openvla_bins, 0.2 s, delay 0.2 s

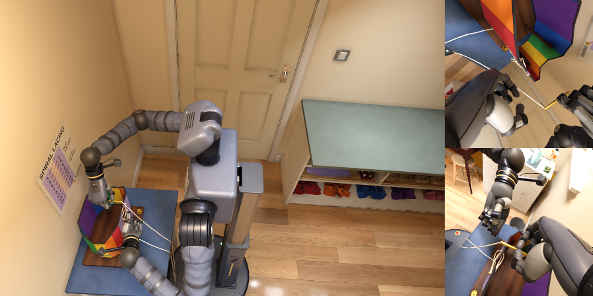R -447 221 1323, 17 51 84, -2 85 -52, 0, tips 18 37 107, 19 51 108, 7 44 67, -10 42 59, -21 41 54. L -381 261 1333, -7 -90 43, 21 -43 -88, 6, tips 18 -32 106, 18 -62 108, 6 -44 74, -10 -40 66, -21 -39 60. Base. Camera 1600, 7 -61 -79

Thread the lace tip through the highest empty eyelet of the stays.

128 128 128 128 128 128 0 128 128 128 128 128 128 128 128 128 128 128 128 128 128 128 119 121 126 147 122 115 15 128 128 128 128 128 128 128 128 128 128 128 128 128 128 128 128 128 128
